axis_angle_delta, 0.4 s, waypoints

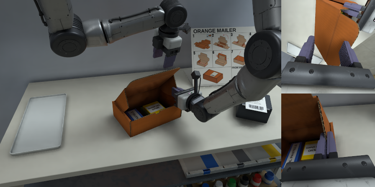R 185 -183 113, 98 12 -14, 12 -99 -1, 2. L 198 -124 264, 20 3 -98, -97 -13 -21, 58. Base. Camera -447 237 587, 77 -33 -54, -39 -92 -1

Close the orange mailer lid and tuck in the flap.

right position: 0.0 0.0 0.0; rotation: -0.80 -0.29 0.52 1.5; gripper: 0.0
left position: -0.4 0.1 -2.1; rotation: 0.00 0.00 -1.00 0.5
